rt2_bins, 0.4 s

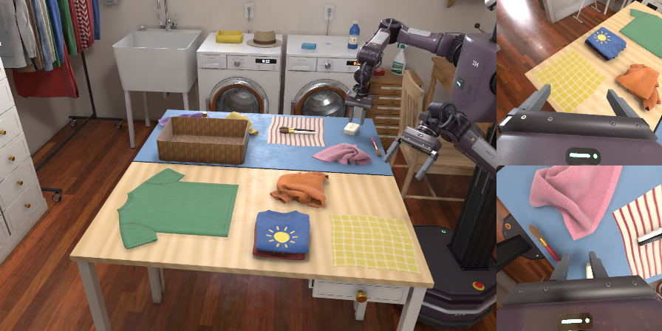R 485 -140 121, 0 -3 -100, 88 -48 1, 38. L 479 389 208, 58 40 -71, 57 -82 0, 110. Base. Camera 975 1482 870, -1 -86 -51, -100 1 0

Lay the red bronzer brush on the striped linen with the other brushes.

0 88 144 121 106 139 174 167 128 128 128 128 128 128 0 128 128 128
